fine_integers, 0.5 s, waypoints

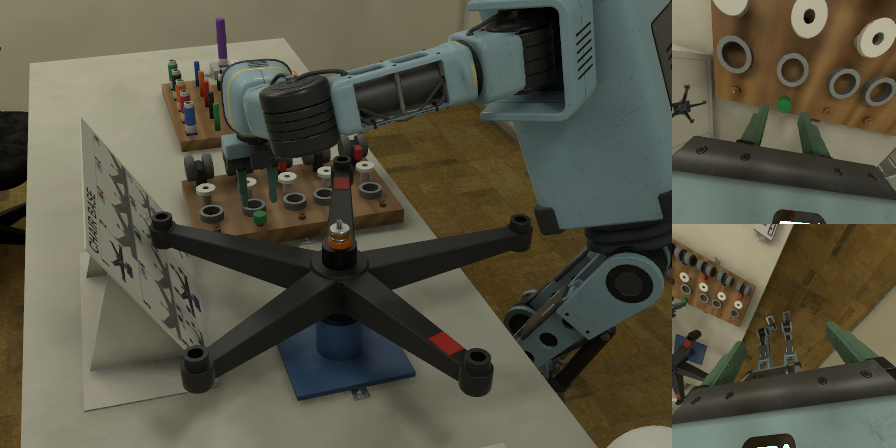R 402 -159 455, 0 0 -100, 0 -100 0, 110. L 487 315 59, -1 0 -100, -66 -75 0, 41. Base. Camera -319 1386 803, 44 -73 -52, -86 -51 0
40176,-15870,45454,31411,6,20,11000,48659,31524,5931,29366,-11152,-86,4141,0,0,0

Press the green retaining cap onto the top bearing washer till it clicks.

40234,-15865,45392,31419,-2,-1,11000,48659,31524,2531,29347,-11075,-123,4141,3,-26,1
